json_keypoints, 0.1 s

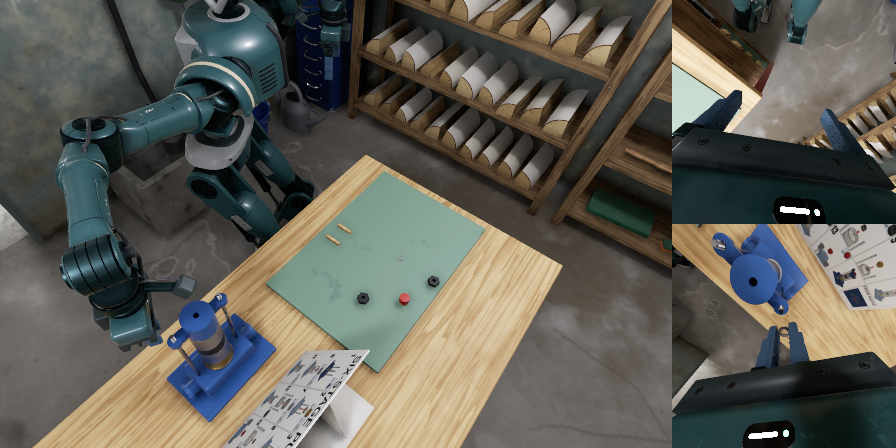R 124 -752 290, 0 0 -100, 52 -86 0, 14. L 271 98 273, 0 0 -100, 0 100 0, 110. Base. Camera 443 -971 937, -8 60 -79, 99 16 2
{"right": {"points": [124.2, -752.2, 410.1, 114.9, -737.2, 290.2, 132.6, -766.7, 290.1]}, "left": {"points": [271.4, 97.6, 392.7, 271.3, 162.6, 272.7, 271.3, 32.6, 272.7]}, "base": [0.0, 0.0, 0.000]}

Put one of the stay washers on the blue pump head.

{"right": {"points": [131.0, -748.1, 407.1, 122.5, -734.3, 287.2, 139.0, -761.8, 287.1]}, "base": [0.1, 0.1, 0.000]}
